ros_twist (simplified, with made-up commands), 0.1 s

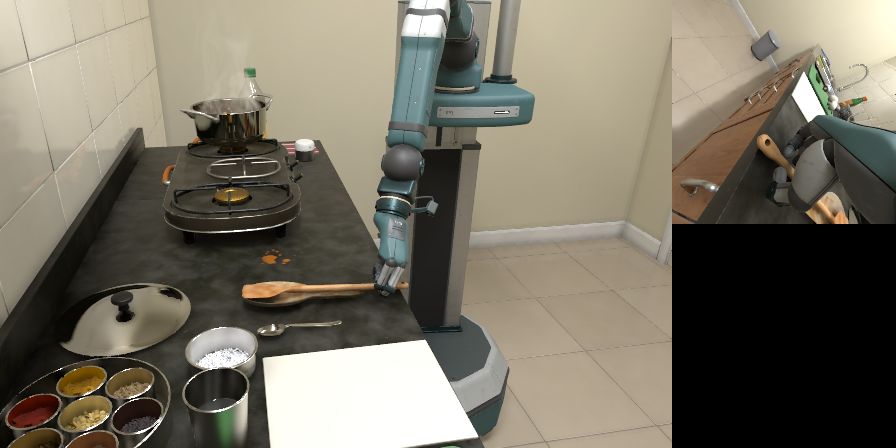R 621 -263 835, -3 -33 -94, 100 -1 -2, 8, tips 17 30 106, 18 62 108, 6 43 74. Base. Camera 1446 -395 1343, -91 6 -41, 7 100 0

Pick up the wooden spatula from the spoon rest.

twist: {linear: {x: 0.000, y: 0.000, z: 0.000}, angular: {x: 0.00, y: 0.00, z: 0.00}}
gripper: {position: 0.004}
thumb: {thumb_x: 0.000, thumb_y: 0.010, thumb_z: 0.000}
index: {index_x: 0.002, index_y: -0.018, index_z: 0.001}
middle: {middle_x: 0.000, middle_y: 0.000, middle_z: 0.000}
cmd_vel: {linear: {x: 0.000, y: 0.000}, angular: {z: 0.00}}
